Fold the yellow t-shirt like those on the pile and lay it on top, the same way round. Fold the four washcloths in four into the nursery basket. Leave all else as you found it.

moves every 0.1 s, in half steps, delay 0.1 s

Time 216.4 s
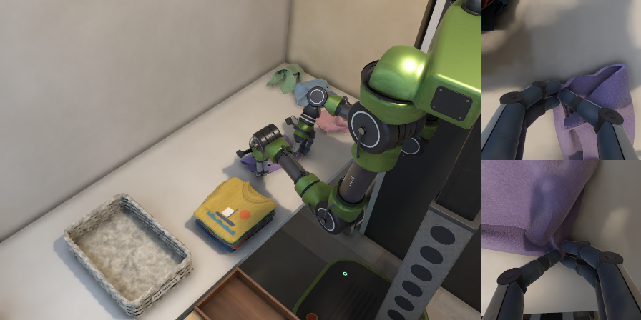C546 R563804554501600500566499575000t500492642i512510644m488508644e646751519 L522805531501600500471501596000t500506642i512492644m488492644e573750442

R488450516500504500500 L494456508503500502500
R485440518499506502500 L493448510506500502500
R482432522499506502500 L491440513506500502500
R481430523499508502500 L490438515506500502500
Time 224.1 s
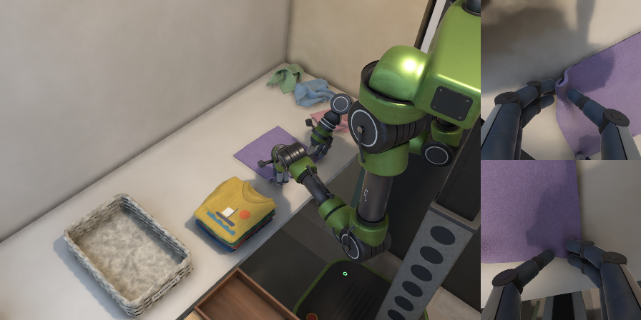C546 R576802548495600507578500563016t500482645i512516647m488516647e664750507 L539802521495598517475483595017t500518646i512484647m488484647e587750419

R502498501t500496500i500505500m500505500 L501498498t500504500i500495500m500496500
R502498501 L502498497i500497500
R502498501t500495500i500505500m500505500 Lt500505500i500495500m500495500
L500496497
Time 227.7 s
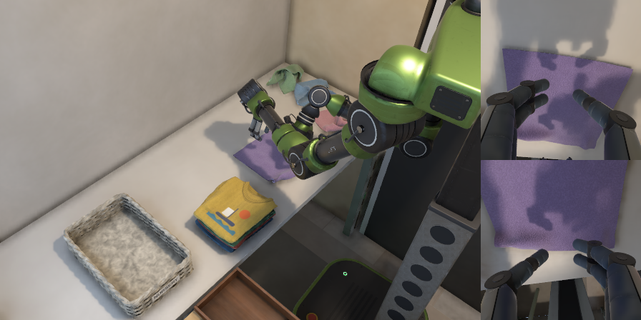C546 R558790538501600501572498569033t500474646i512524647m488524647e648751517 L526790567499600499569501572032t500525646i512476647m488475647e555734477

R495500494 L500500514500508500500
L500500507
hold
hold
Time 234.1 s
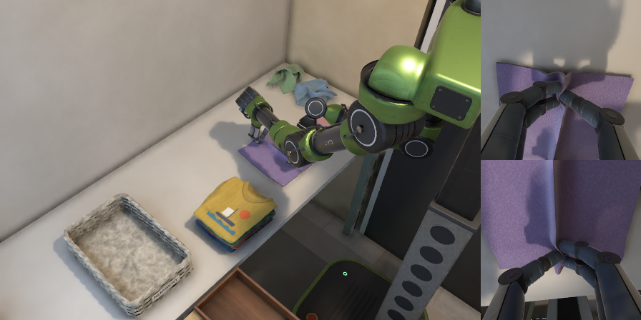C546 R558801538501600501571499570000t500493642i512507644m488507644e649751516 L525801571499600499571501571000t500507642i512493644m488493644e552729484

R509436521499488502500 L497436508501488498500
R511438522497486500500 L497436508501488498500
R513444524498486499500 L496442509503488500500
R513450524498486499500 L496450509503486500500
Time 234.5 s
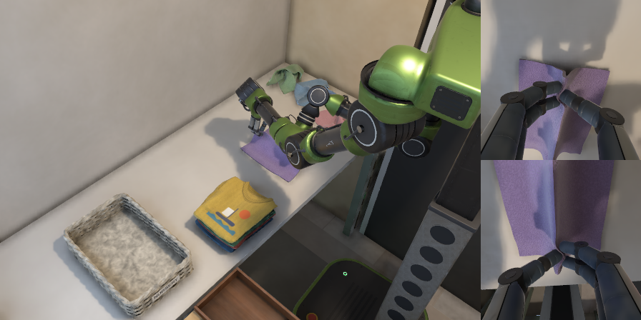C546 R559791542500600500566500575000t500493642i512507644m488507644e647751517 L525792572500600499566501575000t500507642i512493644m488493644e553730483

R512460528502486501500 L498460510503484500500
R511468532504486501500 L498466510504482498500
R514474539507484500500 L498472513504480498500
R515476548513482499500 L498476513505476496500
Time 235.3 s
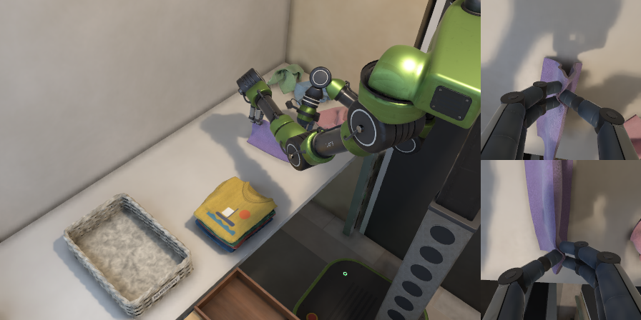C546 R563782555499600509551493586000t500493642i512507644m488507644e642751521 L523782577502600505548495587000t500507642i512493644m488493644e554731482

R519482574532472503500 L501482520512462496500
R519482577532472503500 L499482522512462496500
R519484577535472503500i500482491 L501482520514462498500
R518484576535472503500 L501484520514462498500
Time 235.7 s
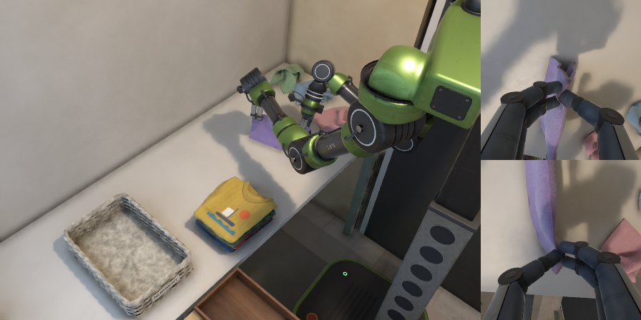C546 R565779567494597524539480590000t500493642i512507644m488507644e642750522 L523779580502599511530489595000t500507642i512493643m488493644e555732481

R517486573536472501500 L502486518517464497500
R518488569534472500500 L502486518517466497500
R517490563532474500500 L501488516517468497500
R515490559530476502500 L502490514515470496500
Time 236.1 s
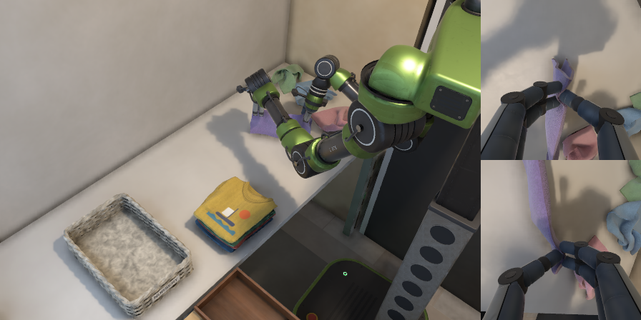C546 R567777579489591540526464590000t500494642i512507644m488506644e642750522 L523777584501598519512481597000t500507642i512494643m488493644e558734478

R513492551529478501500 L501492513514474498500
R512494542526480498500 L502492511514478498500
R508496530521482498500 L503496507514484500500
R505498521517486497500 L500496503514488500500
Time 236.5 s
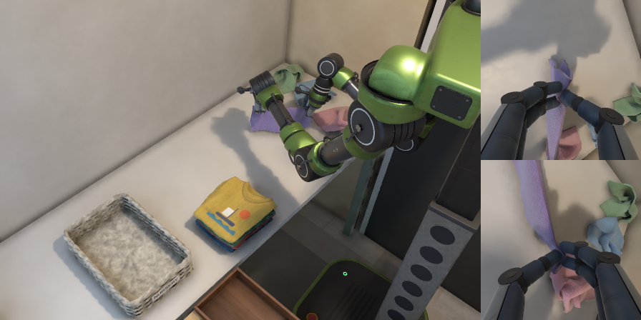C546 R569775587483584551516451586000t500494641i512507644m488506644e643751522 L523775586499596526498474596000t500507642i512494643m488493644e560736476

R504502508512490496500 L502502497514492500500
R504506498509492494500 L501506491513496499500
R503514485506494492500t500522487 L503514482512498501500
R502520477502496490500 L503520475512500501500
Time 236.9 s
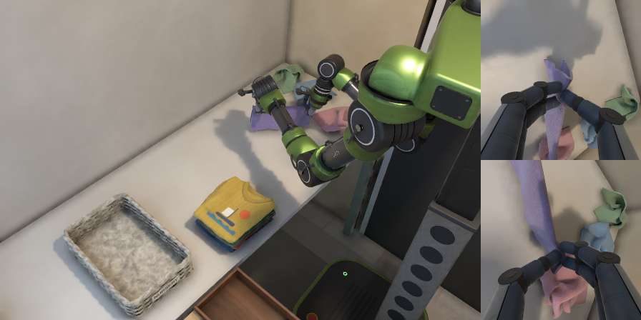C546 R569776589482581555510445583000t500494641i512507644m488506644e644751521 L523776586498594533494467594000t500507642i512494643m488493644e561738473

R502526470502496487500 L503528468512500501500
R503530465500498486500m500482491 L504530463513500502500
R502532462499498487500 L503534461512500501500
R502532462499498487500 L503532461512500501500
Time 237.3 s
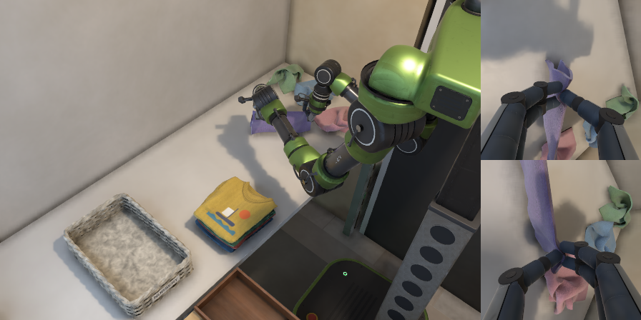C546 R570780585486582556504444583000t500494642i512507644m488506644e645751520 L524780582497592539494461592000t500507642i512494643m488493644e563742467

R504530463500498490500 L502532462510500500500
R504530463500498490500 L502530462510500500500
R504530463500498490500 L502530462509500501500
R502528462500498490500 L503528461507500500500
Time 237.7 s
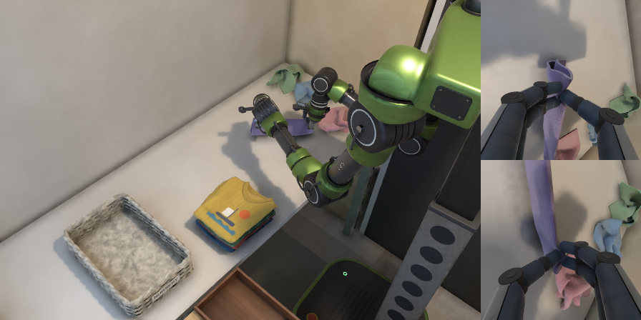C546 R570784579490583556500444583000t500494642i512507644m488506644e646751519 L524784576497590544494456590000t500507642i512494643m488493644e566745460

R503528461501498491500 L503530461507500500500
R503528461500498493500 L503528461507500500500
R503530461500498493500 L503530461507500500500
R503530461500500493500 L503530461506500502500
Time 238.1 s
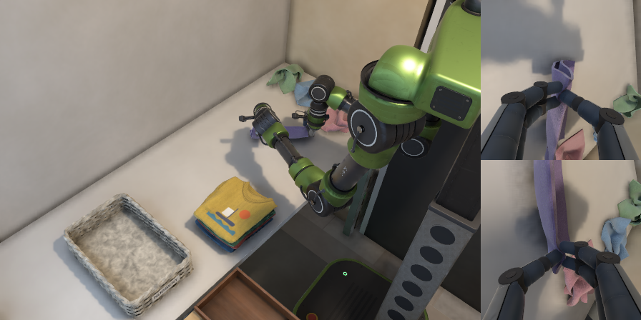C546 R570789574494583556497444583000t500494642i512507644m488506644e647751517 L524789571497588547494453588000t500507642i512494643m488493644e568747454

R505528462 L503528461506500502500
R504528463501500496500 L504528463
R504526463502500497500 L504526463506500499500
R504528463504498498500 L504528463506500499500
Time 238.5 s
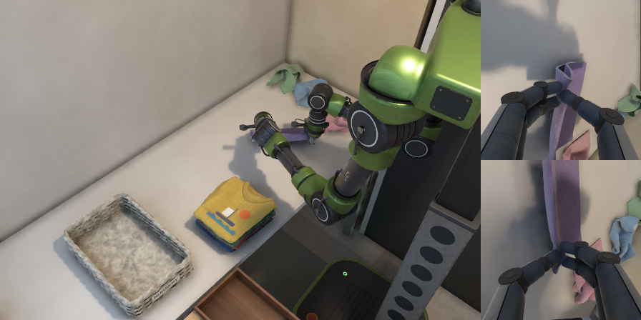C546 R571793568496583556495444583000t500494642i512507644m488506644e649751516 L525793565497587549495450587000t500507642i512494643m488493644e570749448

R503528461 L503528461506500499500
R504530459504500501500 L503530461506498502500
R503528461506500502500 L503528461506498502500
R505528462506500502500 L503528461
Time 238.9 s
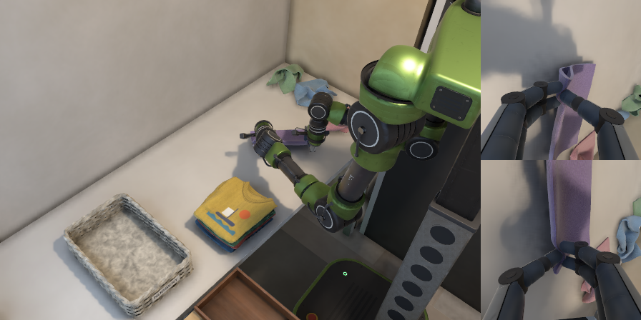C546 R571797562497581558494442581000t500494642i512507644m488506644e652751515 L525797559497585552494448585000t500507642i512494643m488493644e573750443

R504526466506500502500 L503526465504500501500
R505524469504500501500 L502524470
R503518475 L502518477503500500500
R501514481 L503514482503500500500
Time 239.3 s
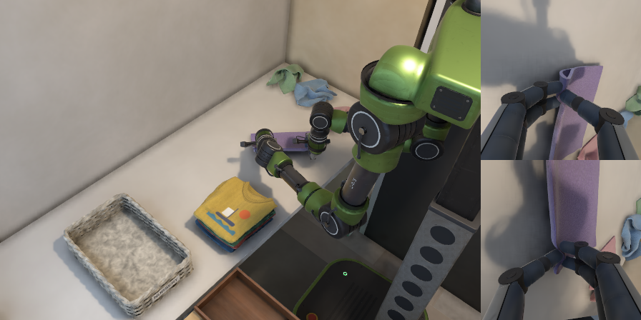C546 R571801557496580560495439579000t500494642i512507644m488506644e655751514 L525801554496584554494446584000t500507642i512494643m488493644e575751439

R502508490502500501500
R502504494
L500502497
hold
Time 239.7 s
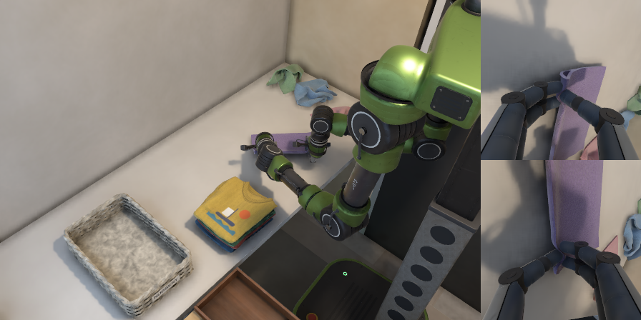C546 R572802556496579561495439579000t500494642i512507644m488506644e656751514 L526802553496584555494445584000t500507642i512494643m488493644e576751437

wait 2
Rt500520488i500483491m500484492 Lt500479488i500515493m500516493
Rt500516492i500486494m500487494 Lt500482490i500513494m500514494
R501500498t500514493i500488495m500489495 L501498498t500483492i500512495m500512495
R502500497t500510496i500492497m500493497 Lt500488495i500508497m500508497
R501498496t500498501i500501500m500502501 L501498496t500500501i500498501m500498501
R502498494t500491503i500507501m500508502 L501498496t500508502i500492502m500492502
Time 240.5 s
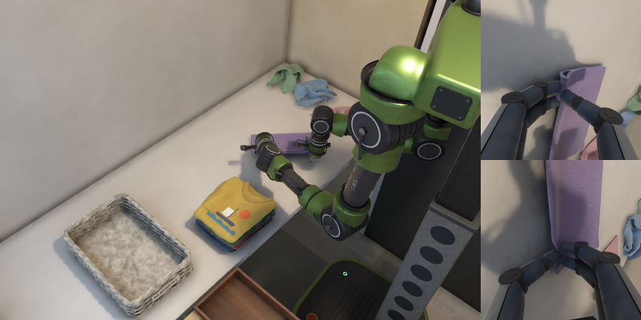C546 R572802555496579561495439579000t500493642i512507645m488507644e656751514 L526802553496584555494445584000t500507643i512493644m488493644e576751437

R500498493t500489503i500509501m500509502 L502498494t500510503i500490502m500491502
R501496491t500487503i500511502m500511502 L502496494t500513503i500489502m500489502
Rt500493501i500506501m500506501 L502496494t500507501i500494501m500494501
R502494494t500495500i500505500m500505500 L502496494t500505500i500495500m500495500
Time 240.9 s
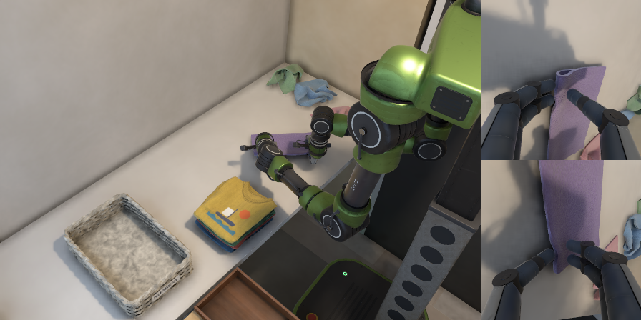C546 R572802554496579561495439579019t500481646i512517647m488517647e657751514 L526802552496584555494445584019t500519646i512483646m488483647e576751436

R502494494t500497500i500504500m500504500 L501494491t500503500i500497500m500497500
R502494494t500496500i500504500m500504500 L501494491t500504500i500496500m500496500
R502492494i500503500 L501492491i500496500m500496500
R501488496498500499500 L503486492497502500500
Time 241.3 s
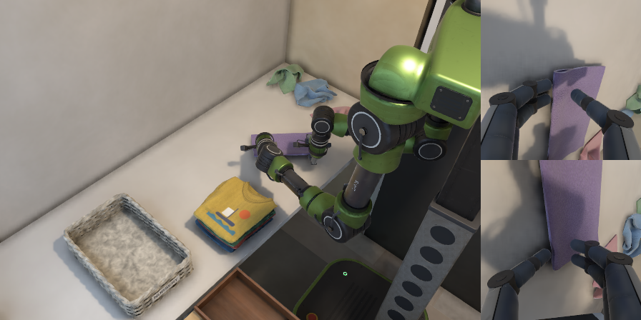C546 R572801554496579561495439579028t500477646i512522647m488522647e657751514 L526801551496584555494445583027t500523646i512479647m488479647e577751436

R500480497498502499500i500502500m500502500 L501478491496504499500t500502500
R500468497496506499500i500501500 L500464493493506500500t500501500
R500458500493510500500 L499454492490510500500t500501500i500499500m500499500
R500452500490512500500 L499446492486512500500
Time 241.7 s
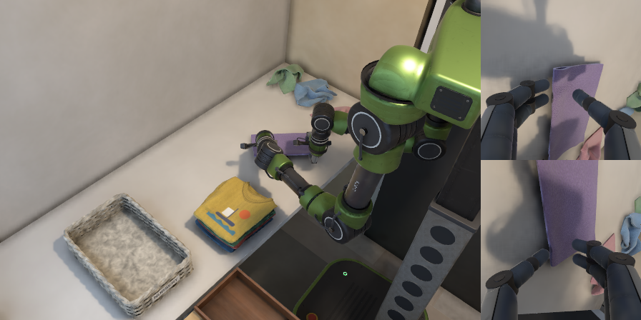C546 R572797553497580560496440580031t500476646i512523647m488524647e656751514 L526797550498585553496447585031t500525646i512476646m488476647e577751435

R500450500488514499500t500499500i500501500 L500446490484514498500t500501500i500499500m500499500
R500452500488514499500 L501454491483514500500i500499500
R500456500488514499500 L501464491484514501500
R502464501489514502500 L503476495486514502500
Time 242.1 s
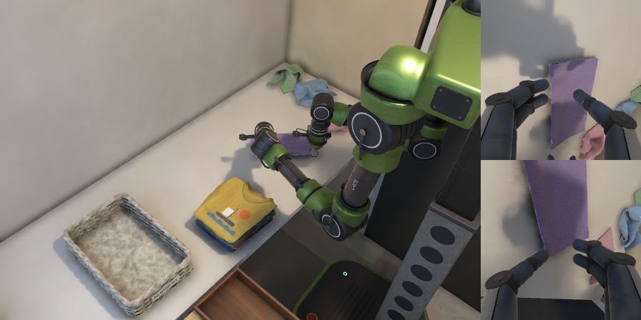C546 R572790553501583555502445583032t500475646i512524647m488524647e653751515 L526790548501589546502454589033t500526646i512475647m488475647e576751437

R503472502489516502500 L505486496487516501500
R507478505489518505500 L507492500488518504500
R510480507489520505500 L510494502489522505500
R514482512489524505500 L513496506488526506500
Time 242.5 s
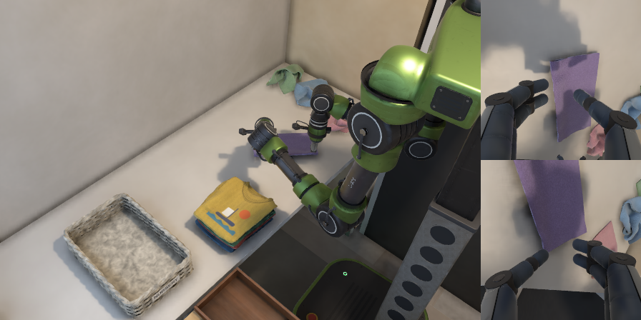C546 R572786554504586550509450586032t500475646i512524647m488524647e651751516 L526787548504592540510460591033t500526646i512475647m488475647e574750440

R515482513488526506500 L514498508488528506500
R518482515487528508500 L516498512488532506500
R522482518487530508500 L518498513488534506500
R525482520486532510500 L520498514490538508500
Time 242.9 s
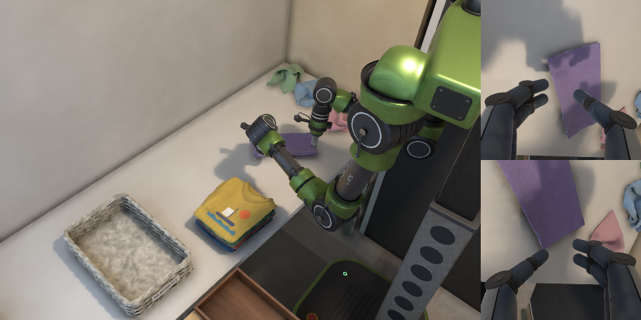C546 R574783556508590543523456587032t500475646i512524647m488524647e650751516 L529787549506594533525467591033t500526646i512475647m488475647e571750444

R527484521486534510500 L521498515489540509500m500499500
R529484525486536510500 L525498517489544509500
R530486526486538510500 L526498518489546509500
R532486527485538511500 L525498520489548509500
